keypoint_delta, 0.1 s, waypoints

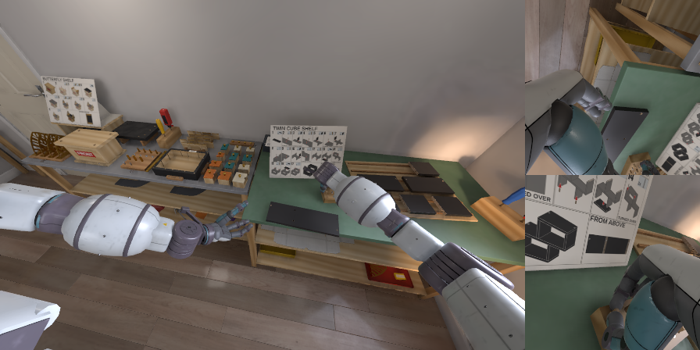R 343 724 619, 4 100 3, 72 -5 69, 0, tips 24 46 132, 28 69 135, 8 54 81. L -67 610 384, 79 0 62, 0 -100 0, 119, tips 22 13 152, 30 -129 154, 5 -130 154. Base. Camera 754, 0 71 71, 100 0 0

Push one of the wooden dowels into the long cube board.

R501495499498501502498501502t501505498i501495498m500501499 L501500500t499499501i500499500m500500500 B500500500
